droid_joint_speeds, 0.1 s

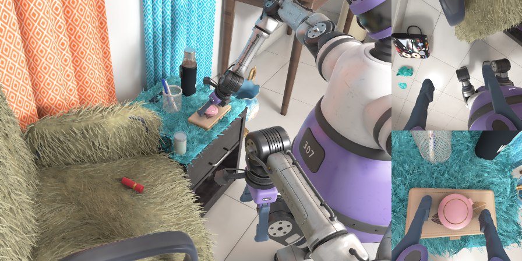R joints 48 89 -107 101 19 -40 -57, 281 -632 54, 27 -43 -86, -84 -54 1, 99. L joints 78 45 -74 125 87 -100 78, 376 177 329, 0 0 -100, 0 -100 0, 100. Torso joints 37. Camera 649 748 1054, -17 -77 -62, -98 19 4

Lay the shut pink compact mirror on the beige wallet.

[0.00, 0.00, 0.00, 0.00, 0.00, 0.00, 0.00, 0.00, 0.00, 0.00, 0.00, 0.00, 0.00, 0.00, 0.00, 0.00, 0.000]
